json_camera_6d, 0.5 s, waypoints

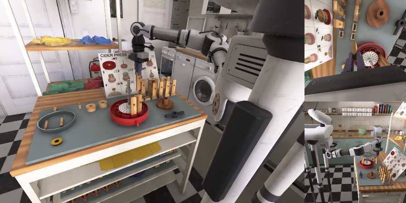R -80 -163 823, -6 86 50, 76 36 -54, 10. Base. Camera 477, 5 -87 -49
{"arm": {"position": [-0.080, -0.163, 0.823], "rotation": [0.647, -0.350, 0.677, 0.760, 0.361, -0.540], "gripper": 0.010}, "base": [0.000, 0.000, 0.000]}

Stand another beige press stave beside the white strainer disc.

{"arm": {"position": [-0.056, -0.098, 0.727], "rotation": [0.186, -0.471, 0.862, 0.981, 0.139, -0.135], "gripper": 0.000}, "base": [0.000, 0.000, 0.000]}
